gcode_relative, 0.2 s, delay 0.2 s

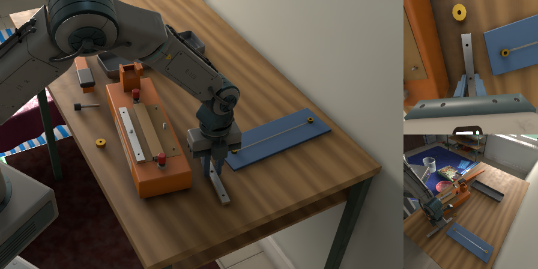R 429 -369 22, 1 0 -100, 76 -65 1, 17. Base. Camera -326 -757 909, 64 36 -68, 52 -86 4

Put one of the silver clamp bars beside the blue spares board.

G91 G1 X0.1 Y-0.1 Z0.8 A0.0 B0.0 C0.0 S0.3
